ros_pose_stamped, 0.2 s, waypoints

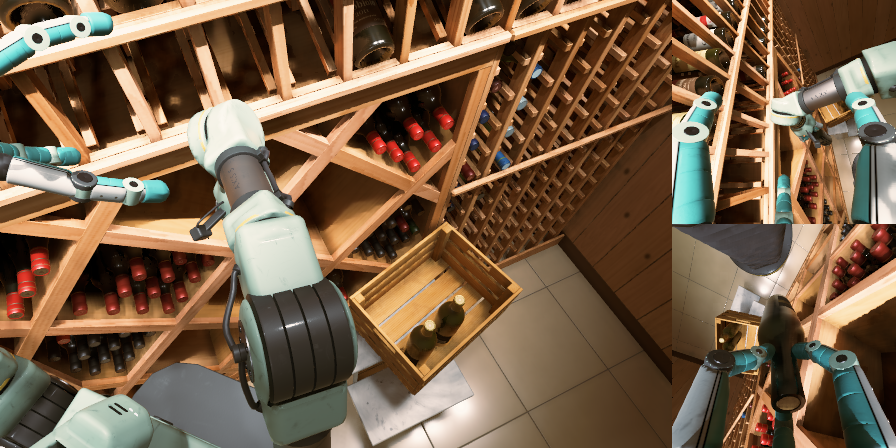R 425 35 963, 4 5 -100, 72 69 6, 22, tips 0 -20 145, 17 9 145, -16 9 146. L 292 50 1328, 76 -32 -57, -47 -87 -14, 142, tips 0 82 147, 71 -41 147, -71 -41 147. Camera 109 -243 1613, 48 20 -85, 36 -93 -1
right_pose: {position: {x: 0.4246, y: 0.0353, z: 0.9634}, orientation: {x: 0.391, y: 0.920, z: 0.029, w: 0.011}}
right_gripper: {position: 0.0220}
right_thumb: {thumb_x: 0.0000, thumb_y: -0.0196, thumb_z: 0.1449}
right_index: {index_x: 0.0170, index_y: 0.0089, index_z: 0.1454}
right_middle: {middle_x: -0.0160, middle_y: 0.0089, middle_z: 0.1456}
left_pose: {position: {x: 0.2922, y: 0.0501, z: 1.3282}, orientation: {x: 0.850, y: -0.249, z: 0.462, w: 0.055}}
left_gripper: {position: 0.1421}
left_thumb: {thumb_x: 0.0000, thumb_y: 0.0820, thumb_z: 0.1466}
left_index: {index_x: 0.0711, index_y: -0.0410, index_z: 0.1465}
left_middle: {middle_x: -0.0711, middle_y: -0.0410, middle_z: 0.1465}

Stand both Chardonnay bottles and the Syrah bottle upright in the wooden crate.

right_pose: {position: {x: 0.4447, y: -0.0010, z: 0.9152}, orientation: {x: 0.385, y: 0.922, z: 0.043, w: 0.016}}
right_gripper: {position: 0.0083}
right_thumb: {thumb_x: 0.0000, thumb_y: 0.0010, thumb_z: 0.1338}
right_index: {index_x: -0.0088, index_y: -0.0057, index_z: 0.1275}
right_middle: {middle_x: 0.0086, middle_y: -0.0056, middle_z: 0.1276}
left_pose: {position: {x: 0.2935, y: 0.0489, z: 1.3278}, orientation: {x: 0.853, y: -0.248, z: 0.456, w: 0.056}}
